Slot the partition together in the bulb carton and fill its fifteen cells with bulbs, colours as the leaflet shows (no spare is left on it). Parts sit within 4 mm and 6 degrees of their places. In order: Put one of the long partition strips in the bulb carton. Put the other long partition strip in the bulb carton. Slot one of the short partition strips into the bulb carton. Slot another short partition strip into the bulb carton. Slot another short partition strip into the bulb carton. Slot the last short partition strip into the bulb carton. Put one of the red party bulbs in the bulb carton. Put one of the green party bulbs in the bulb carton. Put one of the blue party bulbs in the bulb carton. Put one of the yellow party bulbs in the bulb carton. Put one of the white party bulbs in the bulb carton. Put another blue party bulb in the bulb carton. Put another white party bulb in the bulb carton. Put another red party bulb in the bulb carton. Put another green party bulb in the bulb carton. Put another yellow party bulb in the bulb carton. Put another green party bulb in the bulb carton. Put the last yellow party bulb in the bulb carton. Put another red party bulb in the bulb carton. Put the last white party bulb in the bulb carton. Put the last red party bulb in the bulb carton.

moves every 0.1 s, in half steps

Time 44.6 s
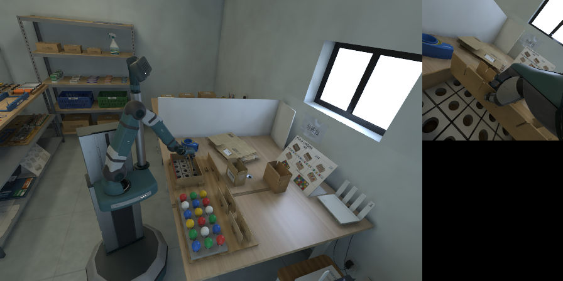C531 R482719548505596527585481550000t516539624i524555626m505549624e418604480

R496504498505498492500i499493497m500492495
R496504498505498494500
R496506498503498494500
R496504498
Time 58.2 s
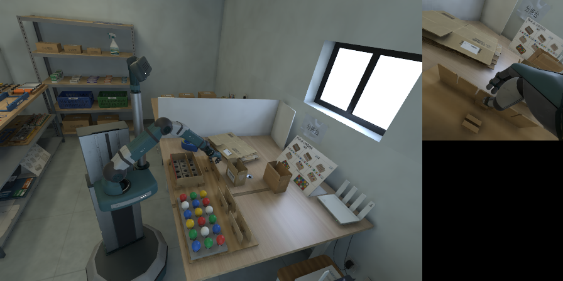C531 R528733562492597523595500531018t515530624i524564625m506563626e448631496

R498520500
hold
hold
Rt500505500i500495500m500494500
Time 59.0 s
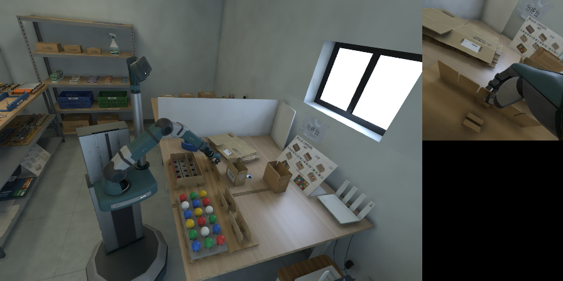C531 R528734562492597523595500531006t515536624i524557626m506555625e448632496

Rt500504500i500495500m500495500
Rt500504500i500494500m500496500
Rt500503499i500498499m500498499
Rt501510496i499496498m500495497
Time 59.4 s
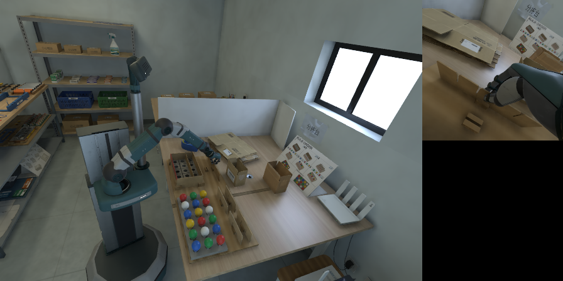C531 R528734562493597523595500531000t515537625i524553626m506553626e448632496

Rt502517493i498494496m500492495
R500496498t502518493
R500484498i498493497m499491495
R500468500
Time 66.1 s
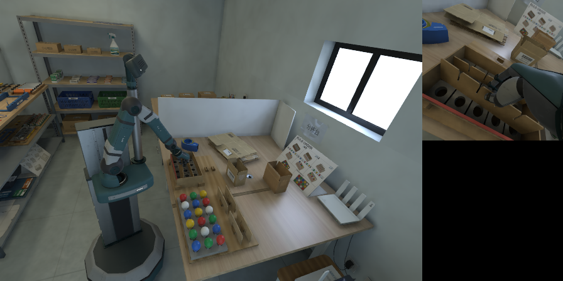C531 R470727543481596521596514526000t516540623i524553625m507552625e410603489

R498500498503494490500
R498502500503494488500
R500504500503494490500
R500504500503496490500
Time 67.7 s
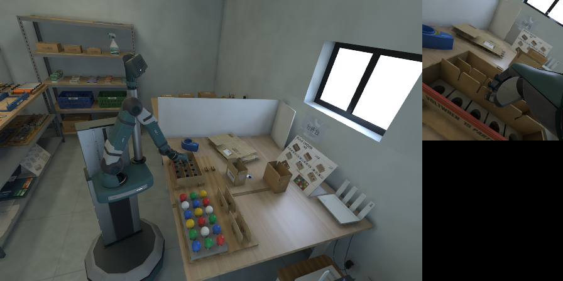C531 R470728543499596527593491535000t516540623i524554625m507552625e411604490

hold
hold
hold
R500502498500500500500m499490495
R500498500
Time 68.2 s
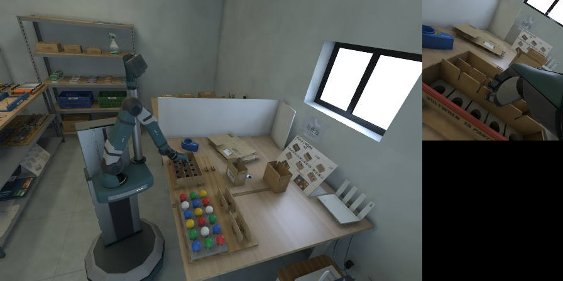C531 R469728543499596527593491535000t516540624i524554625m506552625e411604490

R500498500500498498500
R498498500500498496500
R498498498
R498498500500500498500t501516494m500492495
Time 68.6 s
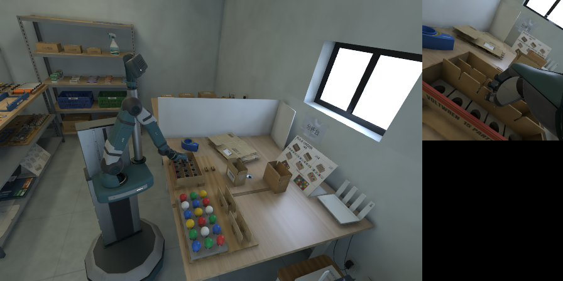C531 R469728543501596527593489536000t516540624i524554625m505551625e411604490

R500498500500500498500
hold
hold
R498500500500500500500
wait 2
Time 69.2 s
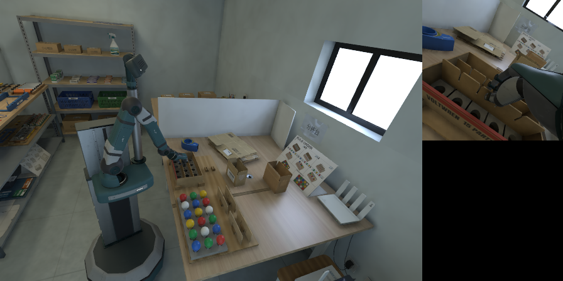C531 R469728543501596528592488536000t516540624i524554625m505552625e410604490

hold
R500500500500498498500
R498498500503498494500
R496498500503496492500
R494500499503496492500
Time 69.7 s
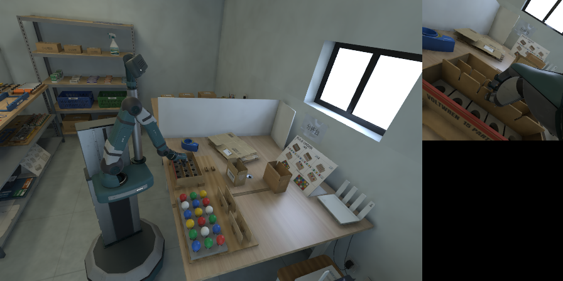C531 R469727543504596528591485538000t516540624i524554625m505552625e411604490

R496502500501496494500
R498500500500498496500t500515494m501491495
hold
hold
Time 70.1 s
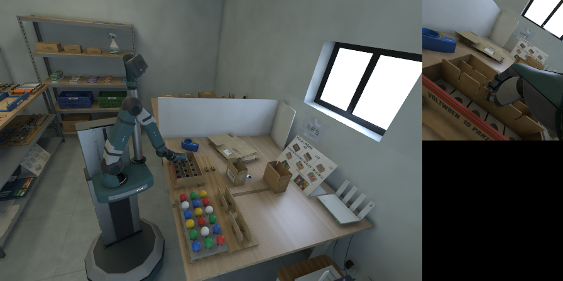C531 R468728543507595529590482539000t516540624i524554625m506552625e411604490

hold
R504500500
R506500501498500502500
R504502500
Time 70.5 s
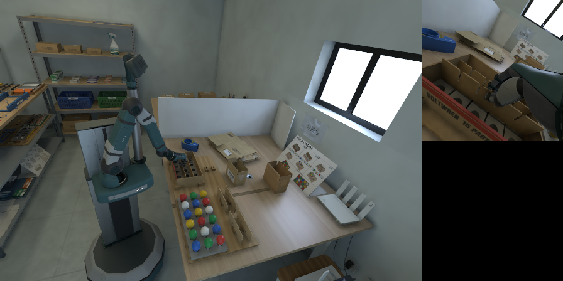C531 R469728543506596529590482539000t516540624i524554625m507552625e411604490

hold
R498502500
R498502500500500502500
R498502498500502504500
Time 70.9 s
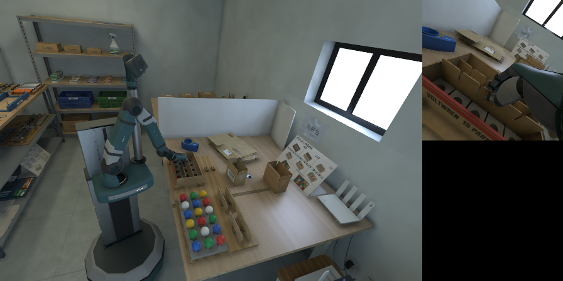C531 R469728543505596528591483539000t516540624i524554625m507552625e411604491

R498500498500502504500
R500500500497502506500
R500502500497502506500
R500502500
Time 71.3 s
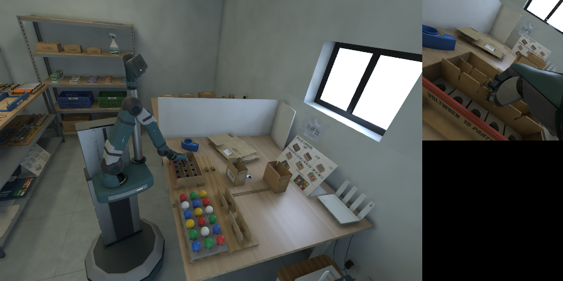C531 R469728543502596527592487538000t516540624i524554625m507552625e411604490

R500502500
R500502500
R500504500502500498500
hold
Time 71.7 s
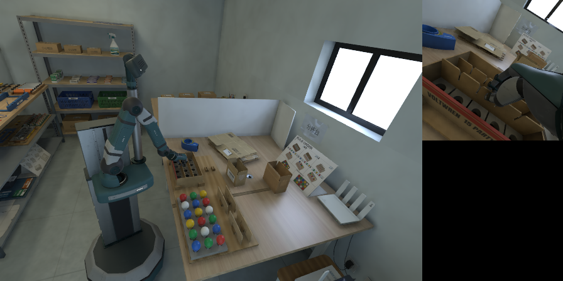C531 R469729543503596527592487538000t516540624i524554625m507552625e412604491

Rm498490494
hold
hold
R500504500500502502500
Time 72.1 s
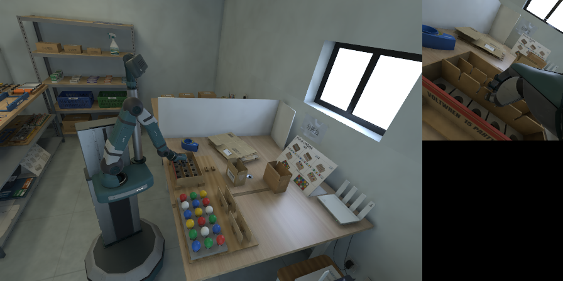C531 R469729543503596528592487537000t515540624i524554625m505552625e412604491

R502508500
R504512500
R502514498498500502500i499494498m500491495
R500516498
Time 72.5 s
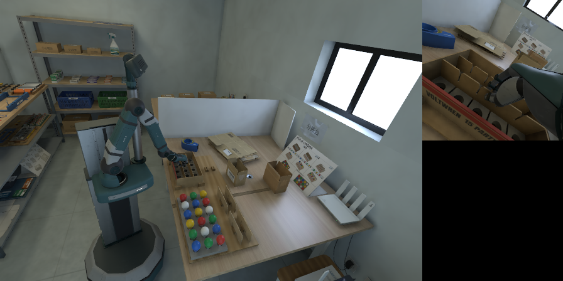C531 R469732543502596527592488537000t515540624i524554625m506552625e414605492

R500514500500502502500
R500510500
R500506498
hold
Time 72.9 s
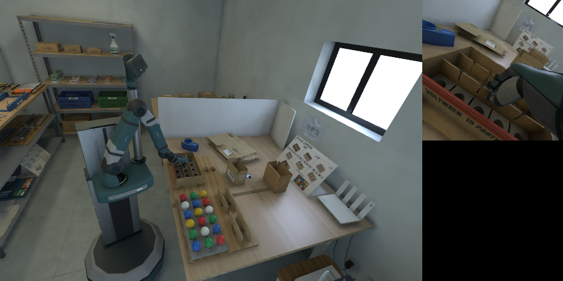C531 R469734543501596527593489536000t516540624i524554625m506552625e415607494

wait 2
Rt500508497i499497499m499495497
Rt499500500i500499500m500499500
Rt500498500i500502500m500502500
Rt500496500i500504500m500504500
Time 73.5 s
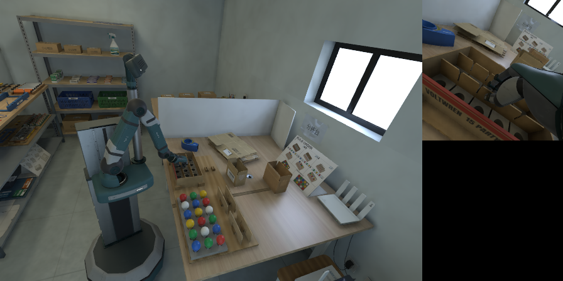C531 R469734543501596527593489536000t516539624i525555626m506553625e415606494

Rt500492500i500510501m500510500
Rt500490500i500509500m500510500
Rt500494500i499505499m500507500
Ri499501499
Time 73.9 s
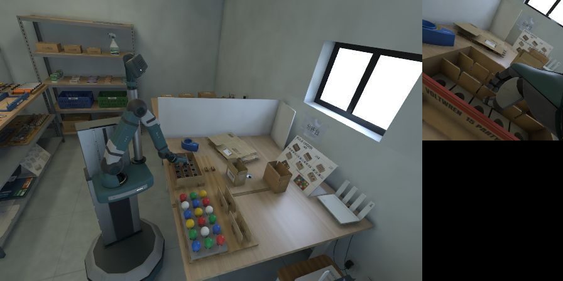C531 R469734543501596527593489536019t516530624i524563625m506563625e415607494

hold
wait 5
R500492500
R500478500
R500460500498496498500
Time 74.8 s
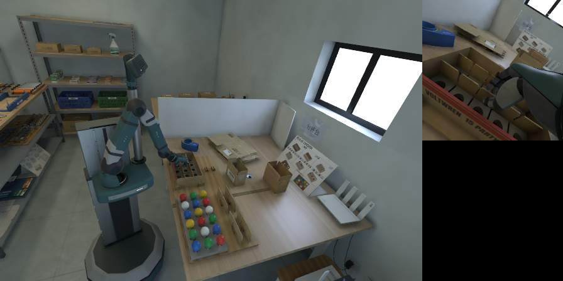C531 R469732543501596527593489536019t516530624i524563625m506564625e414606492

R500444500495492493500
R510442501489486491500
R528454501483482486500
R544470501482480484500
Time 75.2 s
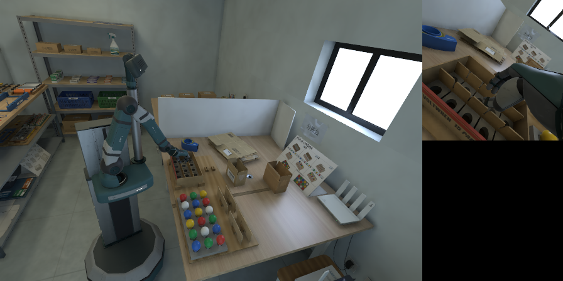C531 R472721543505598520588486545019t516530624i524563625m506564625e406601486

R550486500480480484500
R551494498480480482500
R548498499480478482500
R546498499478478481500
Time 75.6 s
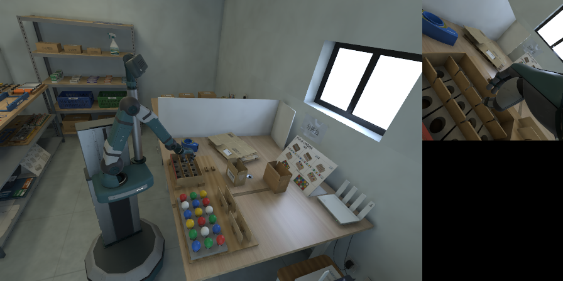C531 R483719543516598507578483560019t516530624i524563625m506564625e410603487

R546500499478478481500
R544500499478478481500
R542502499478478481500
R542500499478478481500
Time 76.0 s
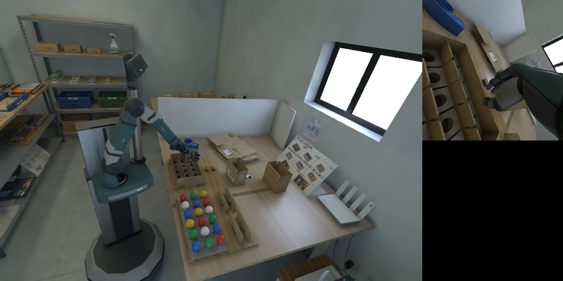C531 R493719542529596494564485575019t516530624i524563625m506564625e414605489

R545500497478478481500
R547500497478480483500
R549502497478480483500
R553502498478480483500
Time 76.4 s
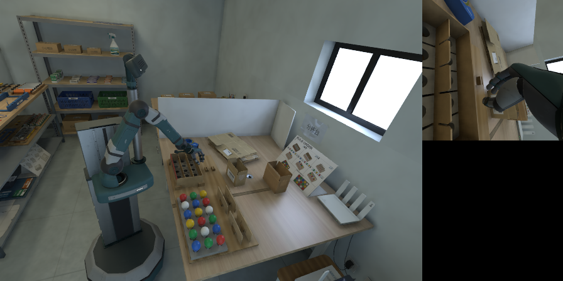C531 R503719541542589485550491586019t516530624i524563625m506564625e419608491

R557502496478480481500
R555502496482484484500
R545500497485488488500
R528500499
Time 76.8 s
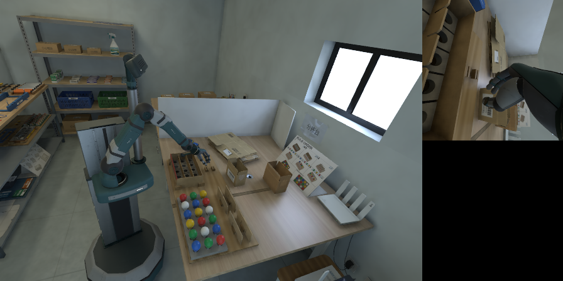C531 R515719541553582478539499592019t516530624i524563625m506564625e425611493

R512500499496498498500
hold
hold
hold
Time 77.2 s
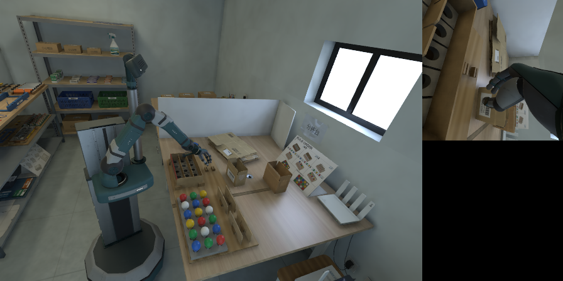C531 R516719540554581478538500593019t516530624i524563625m506564625e426612493

B498500497
B491500489
B481500477
R500498500 B471501464
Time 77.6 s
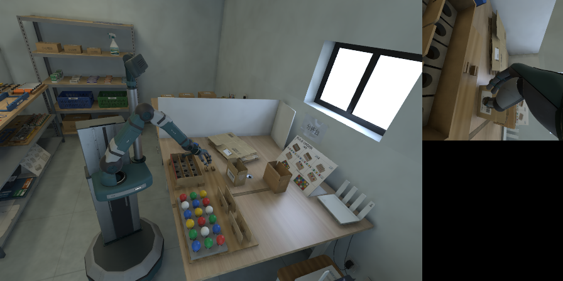C531 R516719539553581475542500591019t516530624i524563625m506564625e424612495

B461502452
R500500498 B453502443
R498500500 B447503436
B442504429
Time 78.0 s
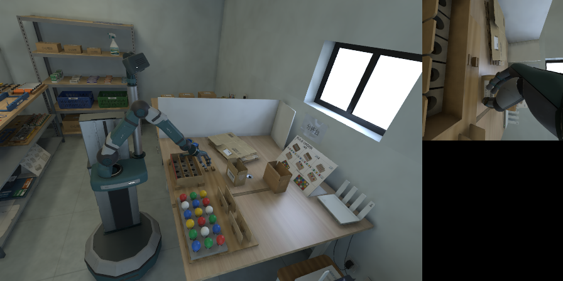C531 R514719530548581466557500582019t516530624i524563625m506564625e416612503

B437504424
R500500500 B435505423
R500500500 B435505421
B436505423
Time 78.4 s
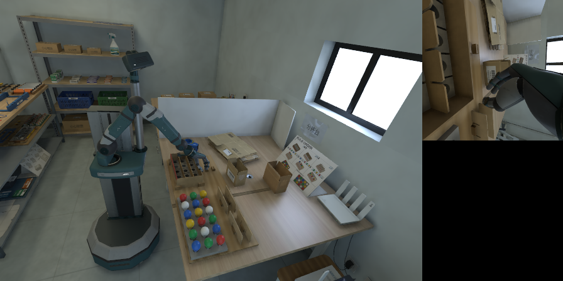C531 R509719521539581456575500567019t516530624i524563625m506564625e408612517

B439504427
B443504432
B449503439
B456503448
